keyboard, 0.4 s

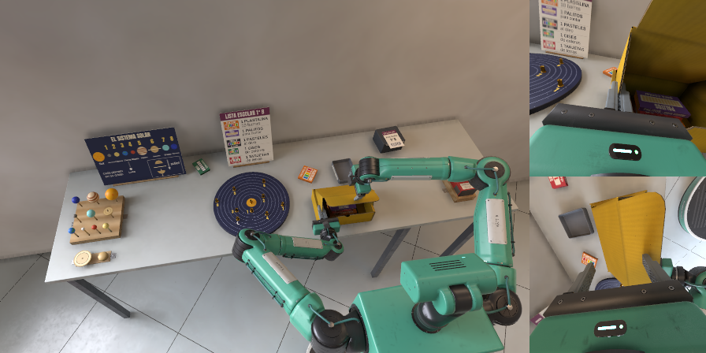R 324 1171 774, -5 96 28, 14 28 -95, 89. L 201 1315 760, -12 9 99, 99 -1 12, 2. Base. Camera 1414, -3 81 58, 100 4 0

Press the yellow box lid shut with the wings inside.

R> f43 s1 L> x2
